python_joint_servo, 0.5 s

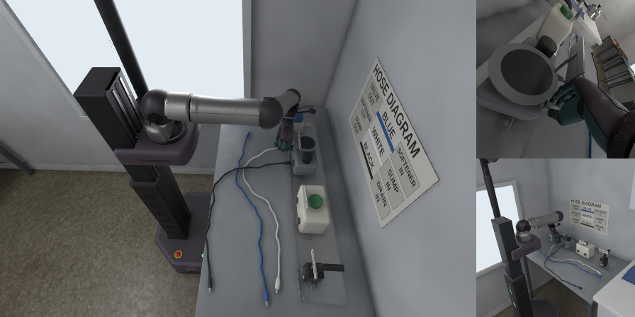R joints 1 93 60 69 91 -98 -15, 526 165 58, -4 0 -100, -13 -99 0, 11, tips 15 32 125, 22 58 126, 3 58 126, -13 57 123, -30 56 111. Torso joints 854. Base. Camera 364 -591 975, -6 60 -80, 100 5 -4
arm.servo_j([0.014, 1.618, 1.056, 1.205, 1.586, -1.709, -0.261])
arm.gripper.move(0.011)
arm.move_thumb(0.015, 0.032, 0.125)
arm.move_index(0.022, 0.058, 0.126)
arm.move_middle(0.003, 0.058, 0.126)
arm.move_ring(-0.013, 0.057, 0.123)
arm.move_little(-0.030, 0.056, 0.111)
torso.move(0.854)
base.move(0.000, 0.000, 0.000)

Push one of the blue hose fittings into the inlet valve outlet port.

arm.servo_j([0.048, 1.550, 1.096, 1.352, 1.602, -1.757, -0.222])
arm.gripper.move(0.051)
arm.move_thumb(0.015, 0.014, 0.124)
arm.move_index(0.021, 0.080, 0.126)
arm.move_middle(0.004, 0.080, 0.125)
arm.move_ring(-0.012, 0.081, 0.122)
arm.move_little(-0.028, 0.082, 0.110)
torso.move(0.853)
